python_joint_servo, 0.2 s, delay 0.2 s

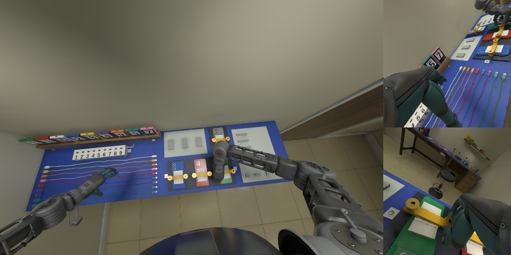R joints 22 43 -72 101 71 -85 -117, 217 -171 25, -1 0 -100, -98 19 1, 10, tips 15 30 106, 18 64 107, 6 45 63, -10 43 56. L joints 40 106 -100 124 -7 2 66, 253 414 155, 0 0 -100, -82 57 0, 96, tips 15 12 123, 21 -106 124, 4 -106 125, -13 -107 122. Torso joints 584. Base. Head -9 69. Camera 216 -9 864, 36 -5 -93, -15 -99 0
right.servo_j([0.384, 0.742, -1.251, 1.758, 1.246, -1.483, -2.041])
right.gripper.move(0.010)
right.move_thumb(0.015, 0.030, 0.106)
right.move_index(0.018, 0.064, 0.107)
right.move_middle(0.006, 0.045, 0.063)
right.move_ring(-0.010, 0.043, 0.056)
left.servo_j([0.702, 1.856, -1.740, 2.173, -0.129, 0.032, 1.149])
left.gripper.move(0.096)
left.move_thumb(0.015, 0.012, 0.123)
left.move_index(0.021, -0.106, 0.124)
left.move_middle(0.004, -0.106, 0.125)
left.move_ring(-0.013, -0.107, 0.122)
torso.move(0.584)
base.move(0.000, 0.000, 0.000)
head.move(-0.151, 1.199)

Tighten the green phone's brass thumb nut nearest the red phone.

right.servo_j([0.349, 0.769, -1.212, 1.772, 1.270, -1.419, -1.962])
right.gripper.move(0.000)
right.move_thumb(0.020, 0.042, 0.100)
right.move_index(0.020, 0.053, 0.102)
right.move_ring(-0.010, 0.042, 0.057)
left.servo_j([0.702, 1.857, -1.741, 2.173, -0.129, 0.032, 1.148])
head.move(-0.153, 1.199)
